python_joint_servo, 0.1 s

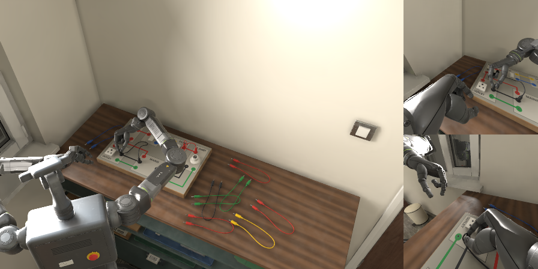R joints 92 54 -73 72 133 -88 -24, 504 -247 914, -54 34 -77, 53 85 0, 0, tips 17 38 123, 16 55 124, 6 44 69, -10 40 61, -21 39 55. L joints 119 23 -91 125 58 -64 129, 426 -104 980, 0 -65 -76, -100 0 0, 12, tips 15 -28 125, 15 -65 126, 7 -44 74, -10 -40 66, -22 -39 60. Torso joints 169. Base. Camera -786 -246 2364, 64 -22 -74, -30 -95 2
right.servo_j([1.613, 0.940, -1.277, 1.262, 2.329, -1.538, -0.419])
right.gripper.move(0.000)
right.move_thumb(0.017, 0.038, 0.123)
right.move_index(0.016, 0.055, 0.124)
right.move_middle(0.006, 0.044, 0.069)
right.move_ring(-0.010, 0.040, 0.061)
right.move_little(-0.021, 0.039, 0.055)
left.servo_j([2.077, 0.409, -1.586, 2.175, 1.007, -1.113, 2.244])
left.gripper.move(0.012)
left.move_thumb(0.015, -0.028, 0.125)
left.move_index(0.015, -0.065, 0.126)
left.move_middle(0.007, -0.044, 0.074)
left.move_ring(-0.010, -0.040, 0.066)
left.move_little(-0.022, -0.039, 0.060)
torso.move(0.169)
base.move(0.000, 0.000, 0.000)

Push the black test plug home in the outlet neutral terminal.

right.servo_j([1.604, 0.906, -1.280, 1.215, 2.323, -1.585, -0.467])
right.move_thumb(0.016, 0.042, 0.122)
right.move_index(0.017, 0.052, 0.123)
right.move_middle(0.006, 0.044, 0.068)
right.move_ring(-0.010, 0.041, 0.060)
right.move_little(-0.020, 0.039, 0.054)
left.servo_j([2.077, 0.408, -1.586, 2.172, 1.008, -1.112, 2.242])
left.gripper.move(0.011)
left.move_middle(0.006, -0.043, 0.074)
left.move_ring(-0.010, -0.041, 0.065)
left.move_little(-0.021, -0.039, 0.060)
